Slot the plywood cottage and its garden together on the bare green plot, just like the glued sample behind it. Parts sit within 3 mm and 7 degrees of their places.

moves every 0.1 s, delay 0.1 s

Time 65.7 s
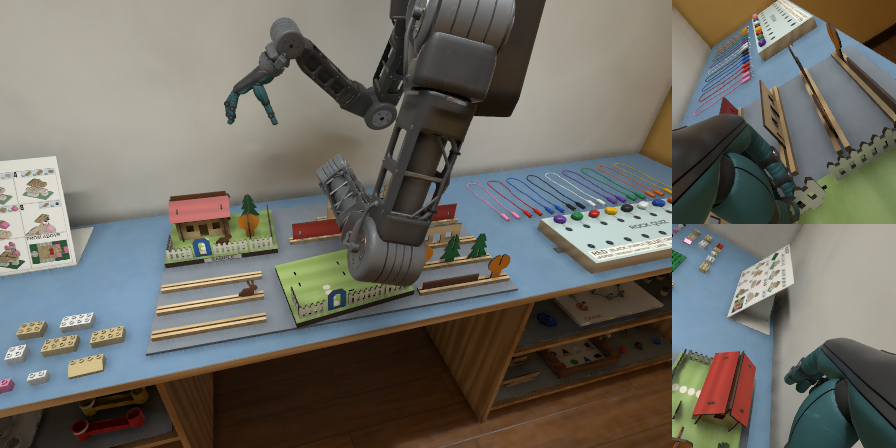C535 R444590499500600501400500510096t515488623i521606624m504606625r487607622e530594537 L526655458499600498406499465000t515460624i522445624m504447624r490460567e518595367

L512513503500505500500
L504509501500502499500
hold
hold
hold
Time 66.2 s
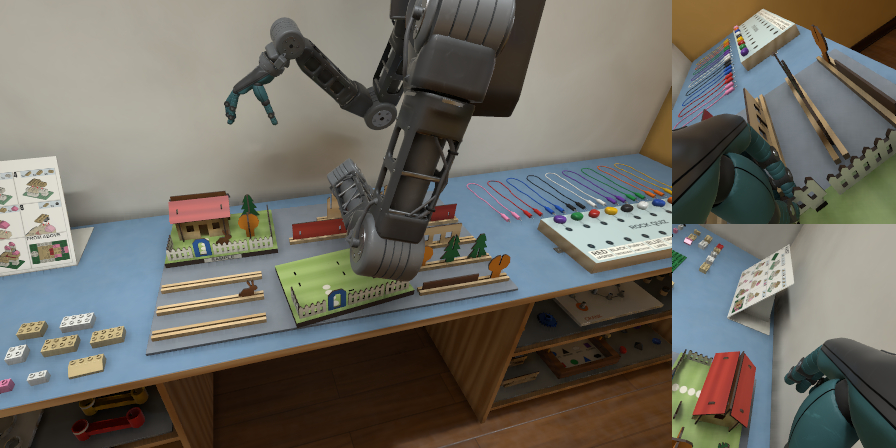C535 R444590499500600500400500510096t515488623i521606624m504606625r487607622e530594537 L531659460500600498404499473000t515460624i522445624m504447624r490460567e519596371

L500501499501501501500
L501502499501502502500
L501503499
L500503500
L500504500
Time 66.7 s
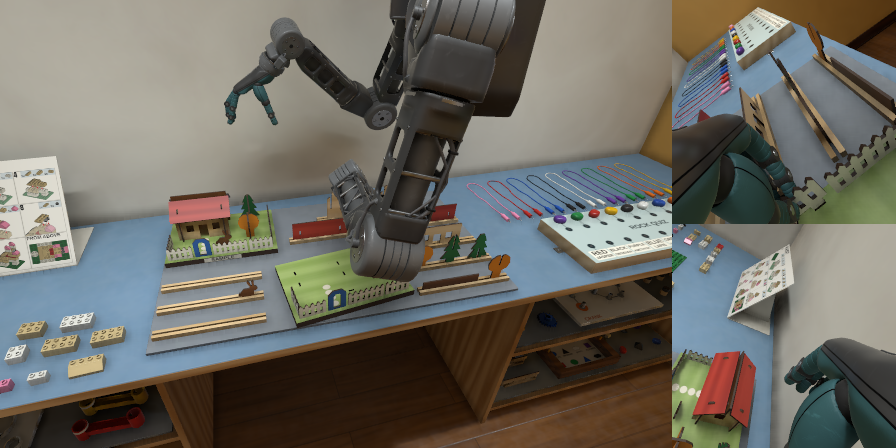C535 R444590499500600500400500510096t515488623i521606624m504606625r487607622e530594537 L531660459498600499403498475000t515460624i522445624m504447624r490460567e519596371

L500506500
L500507500
L500507501
L500505500
L500502500
